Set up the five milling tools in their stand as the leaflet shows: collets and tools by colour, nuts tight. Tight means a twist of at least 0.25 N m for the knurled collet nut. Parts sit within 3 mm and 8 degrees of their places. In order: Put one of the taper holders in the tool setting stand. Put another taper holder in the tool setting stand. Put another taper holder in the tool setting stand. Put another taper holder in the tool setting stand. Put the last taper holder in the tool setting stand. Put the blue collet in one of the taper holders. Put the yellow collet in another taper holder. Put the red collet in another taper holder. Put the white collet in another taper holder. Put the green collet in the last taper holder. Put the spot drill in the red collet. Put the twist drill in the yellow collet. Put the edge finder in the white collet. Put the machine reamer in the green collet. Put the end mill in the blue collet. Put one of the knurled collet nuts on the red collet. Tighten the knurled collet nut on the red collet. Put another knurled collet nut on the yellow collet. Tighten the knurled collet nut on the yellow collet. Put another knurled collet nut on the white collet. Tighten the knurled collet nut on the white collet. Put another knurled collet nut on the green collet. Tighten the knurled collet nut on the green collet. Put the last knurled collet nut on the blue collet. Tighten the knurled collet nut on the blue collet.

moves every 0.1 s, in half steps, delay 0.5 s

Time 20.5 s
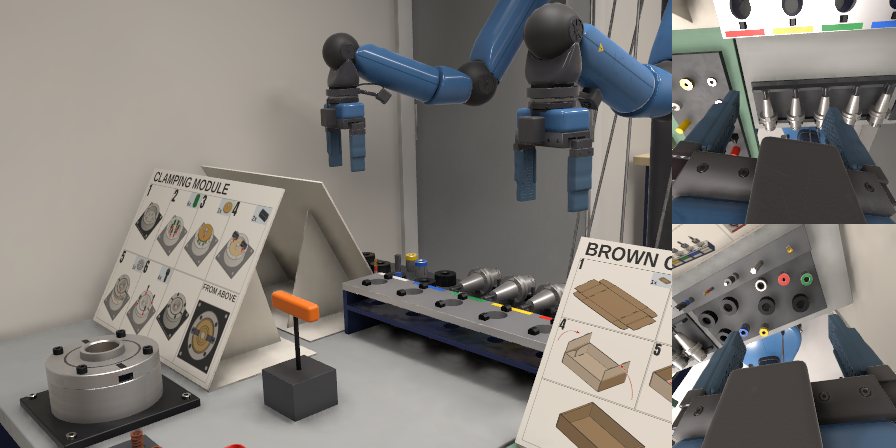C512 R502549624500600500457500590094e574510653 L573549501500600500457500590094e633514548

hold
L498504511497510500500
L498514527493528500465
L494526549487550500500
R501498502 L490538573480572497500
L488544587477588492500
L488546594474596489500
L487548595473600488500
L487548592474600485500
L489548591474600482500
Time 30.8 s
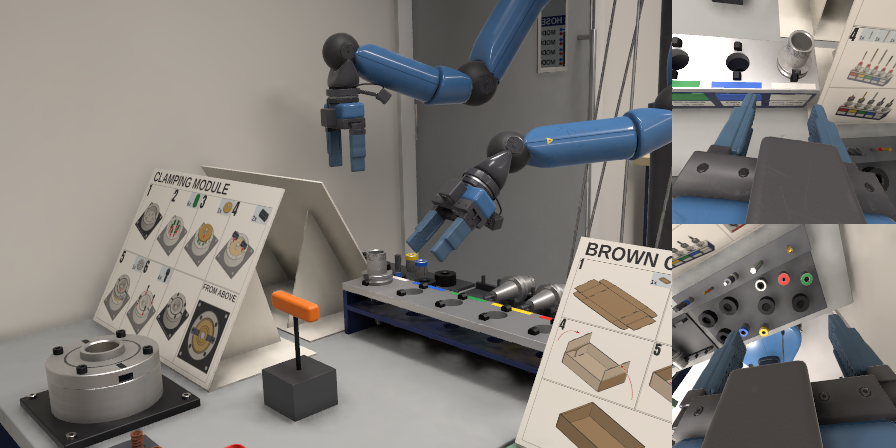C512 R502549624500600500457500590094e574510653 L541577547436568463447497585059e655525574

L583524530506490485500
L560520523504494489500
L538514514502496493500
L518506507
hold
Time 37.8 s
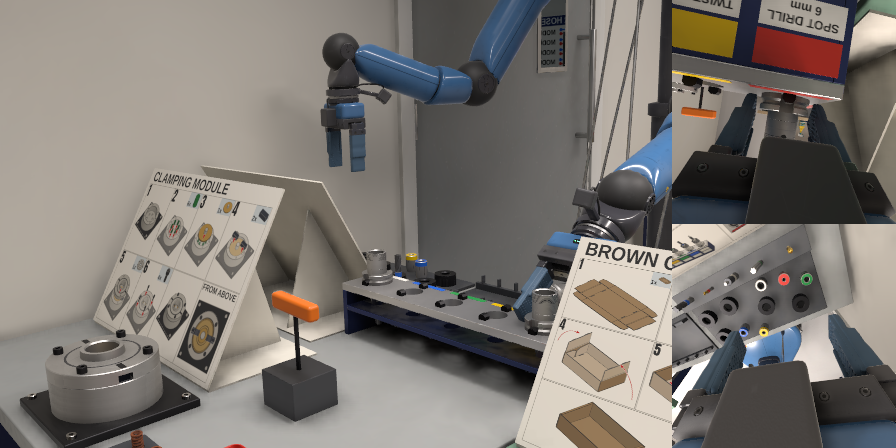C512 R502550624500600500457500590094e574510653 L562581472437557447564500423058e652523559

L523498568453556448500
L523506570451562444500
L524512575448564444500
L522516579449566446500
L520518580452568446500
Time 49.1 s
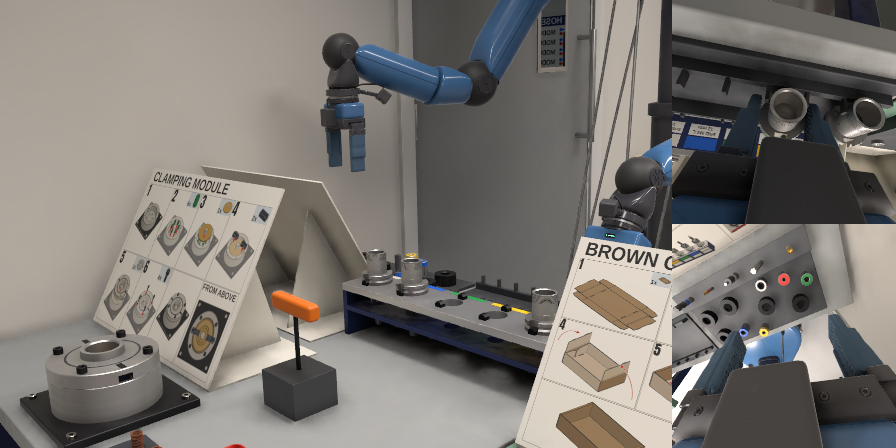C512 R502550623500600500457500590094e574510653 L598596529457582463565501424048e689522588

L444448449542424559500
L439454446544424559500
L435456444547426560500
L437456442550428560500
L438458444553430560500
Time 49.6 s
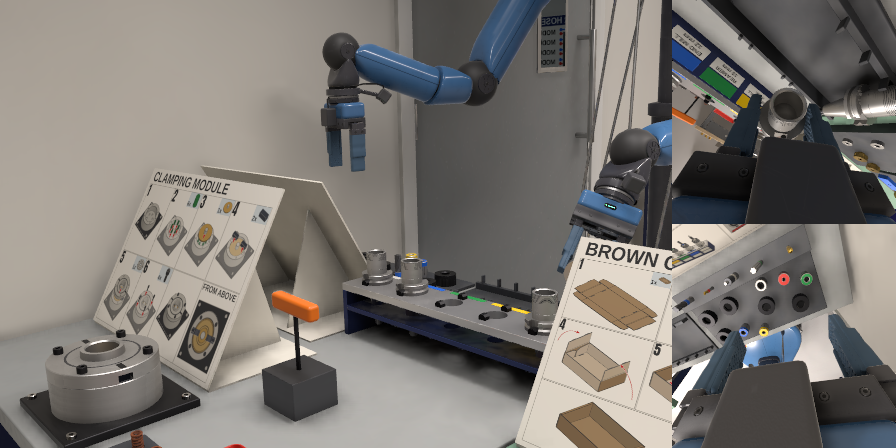C512 R502549624500600500457500590094e574510653 L587580520448575458586547478048e684523586

L438454444553432560500
L440452443552432563500
L440456443554434565500
L440462447555438564500
L452476459555446556500
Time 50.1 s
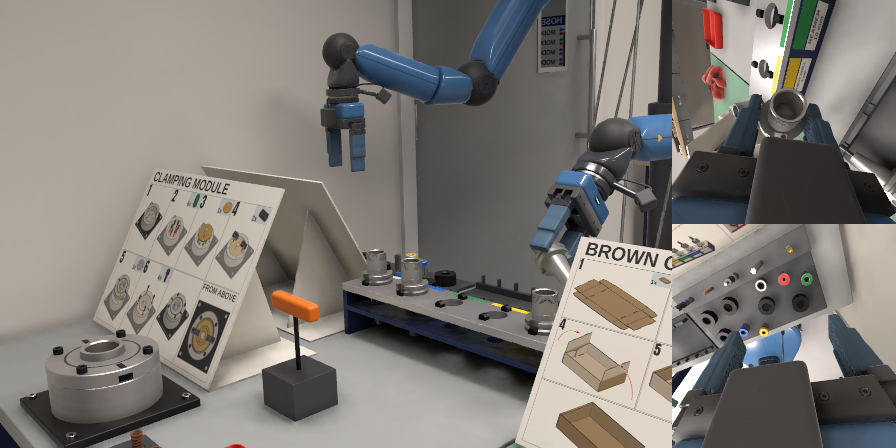C512 R502549624500600500457500590094e574510653 L569569504441565452534574558048e670525577

L464490475553454548500
L479498488542466533500
L489500496529478518500
L497500500514490509500
hold
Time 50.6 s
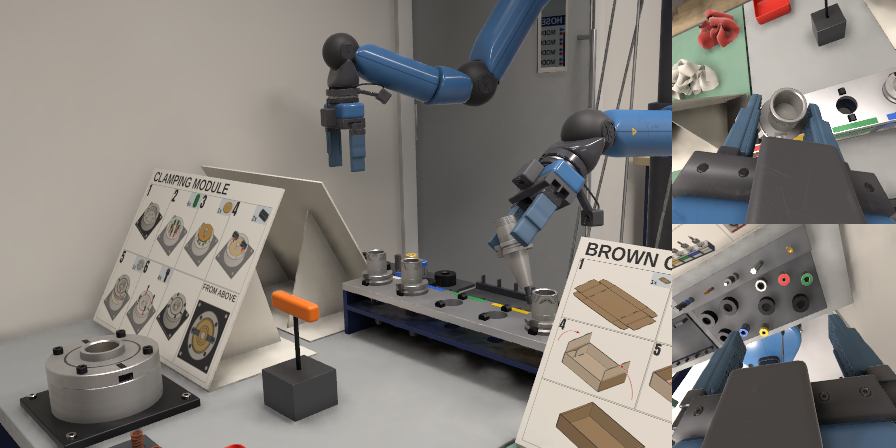C512 R502550623500600500457500590094e574510653 L552560489437556446454529584048e655524567

L502496503
hold
hold
hold
hold
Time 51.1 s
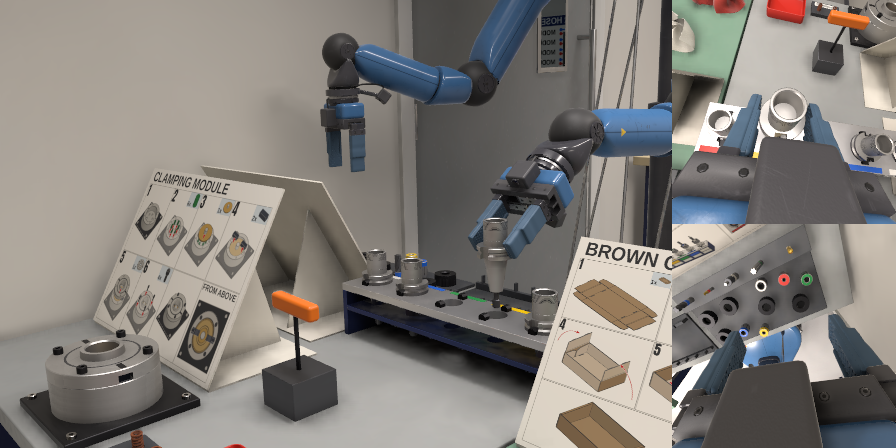C512 R502550624500600500457500590094e574510653 L549560487437557448437500577048e651523564

L501494502
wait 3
L500516503
L500538503
L501558502
L501568502
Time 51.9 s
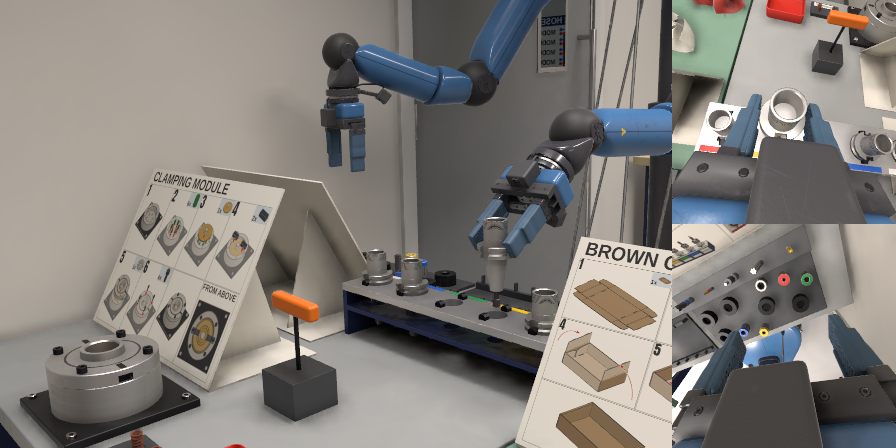C512 R502550623500600500457500590094e574510653 L549560487437557448437500577048e651523564

L501560502500498500500
L502542503
L502528503
L502522503500500500510
L501510502
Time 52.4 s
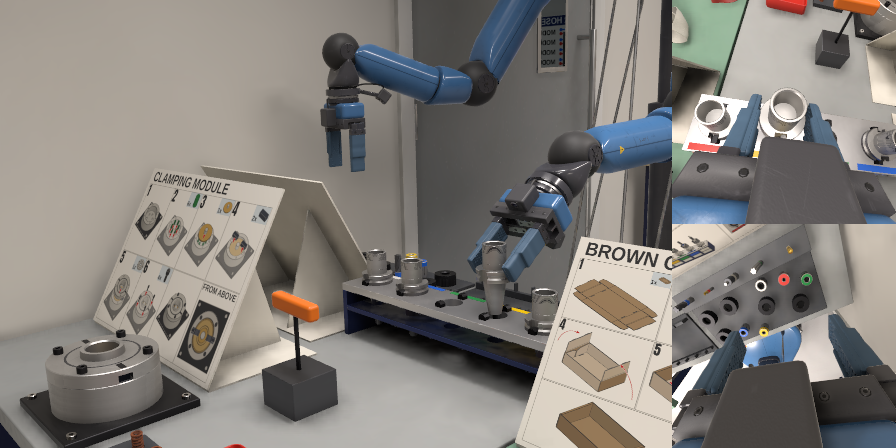C512 R502550624500600500457500590094e574510653 L548573487436557448437500577048e650523563

hold
hold
hold
hold
hold
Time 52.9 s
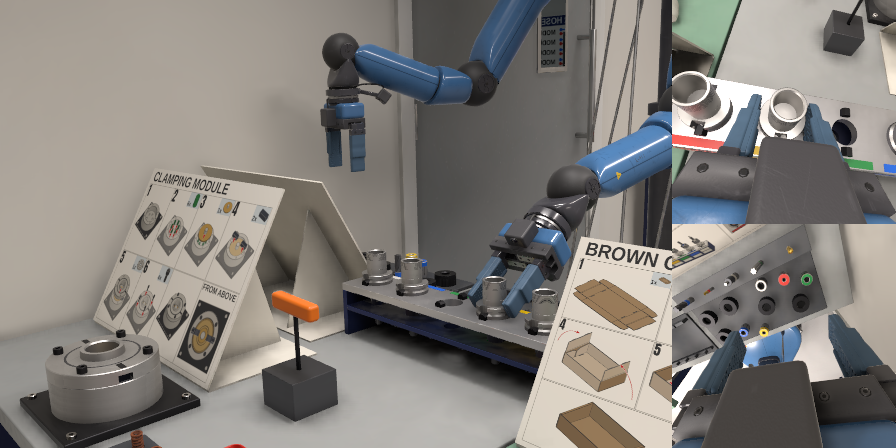C512 R502549624500600500457500590094e574510653 L548581487437557448436500577059e648522562

hold
L502502499
hold
L502500499
hold
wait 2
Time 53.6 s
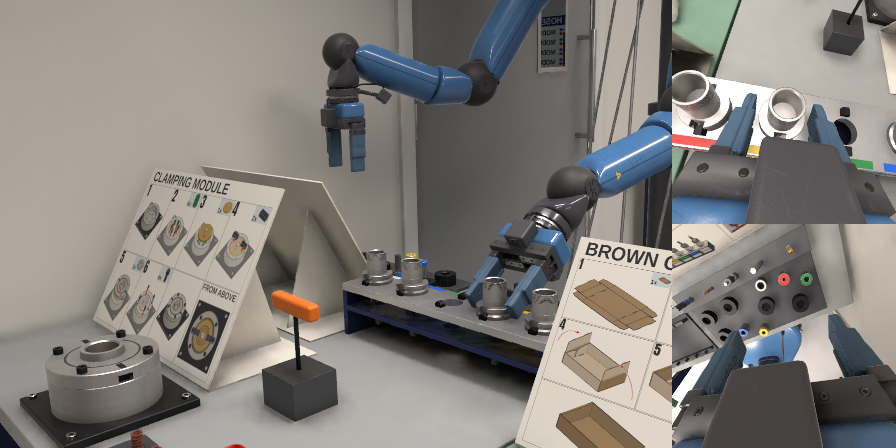C512 R502549624500600500457500590094e574510653 L549581487437557448436500577058e648522562

L512486509
L524474519
L540466530503500498500
L556466538508500491500
L581484544516498478500
L602506549526498468500
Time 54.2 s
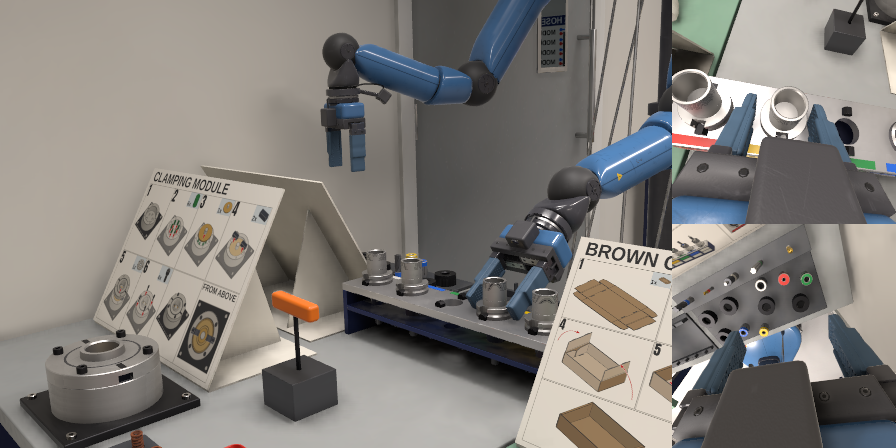C512 R502550624500600500457500590094e574510653 L550580488437557448436500577058e649523563

L613524547532498463500
L616534545531500462500
L616538545531500462500
L615536546531500462500
L608532544531500464500
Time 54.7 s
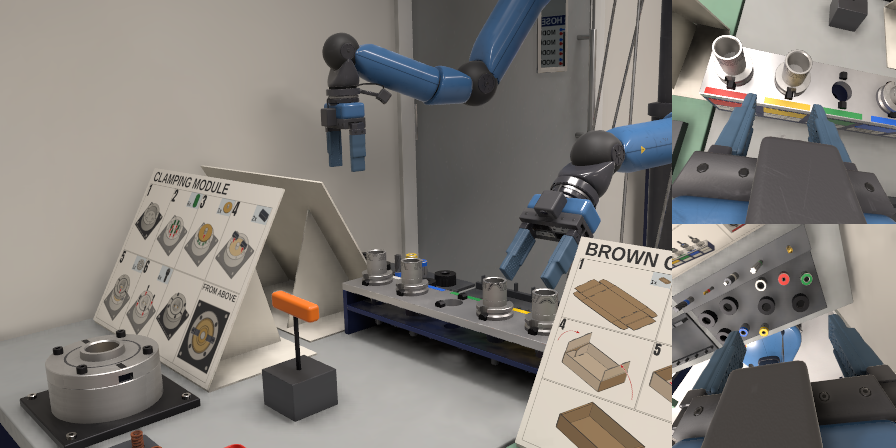C512 R502549624500600500457500590094e574510653 L572576500450575457435500576058e664525573

L596526538527500470500
L570520527519500476500
L544514519514500482500
L522508509
hold
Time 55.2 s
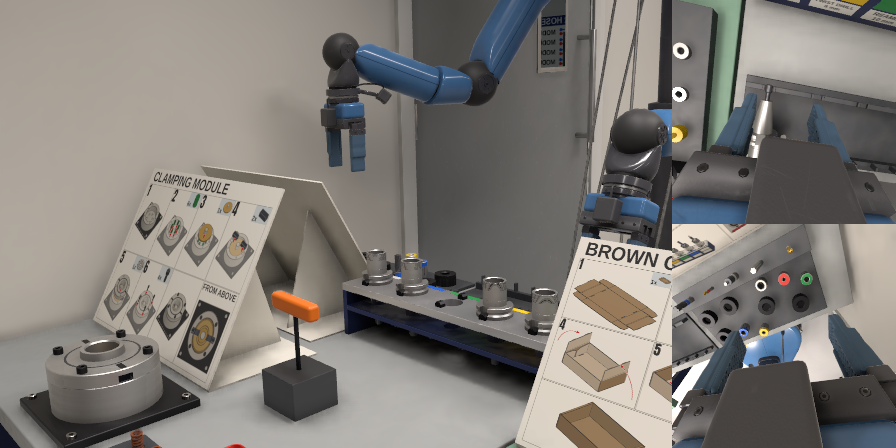C512 R502549624500600500457500590094e574510653 L603585512479596483436500577058e671525579

hold
hold
L500514500
L499530498
L498540497
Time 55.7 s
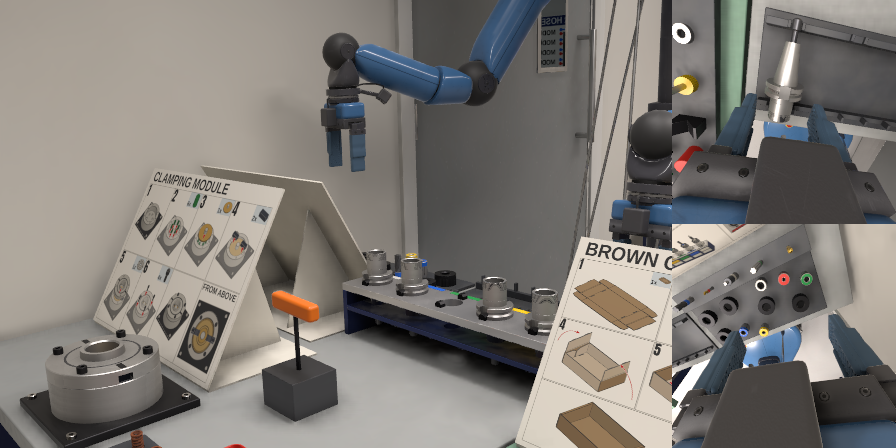C512 R502549624500600500457500590094e574510653 L611587516489599491436500577058e672525580

L498542497
L499536498
L500528500500500500460
L500514500500500500460
L500504500500500500460
hold
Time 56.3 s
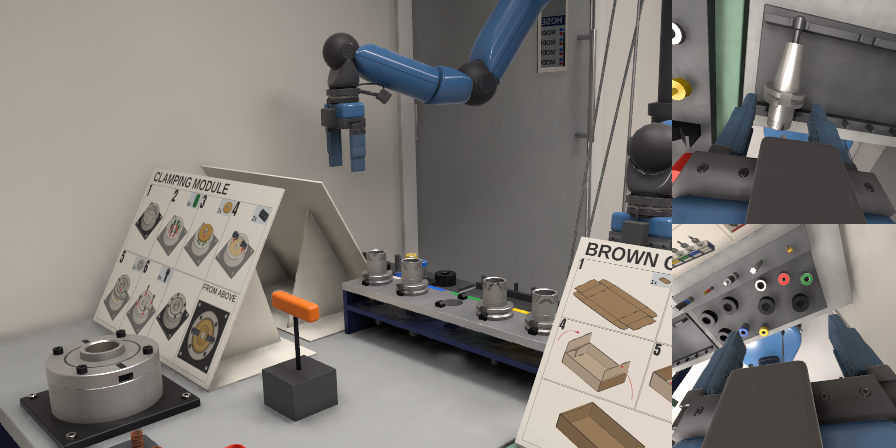C512 R502549624500600500457500590094e574510653 L610596515489599491436500577058e670525579

L500500500500498500460
L500498500500498500490
L500496500500500500490
L500478500500500500490
L497458500497504500500
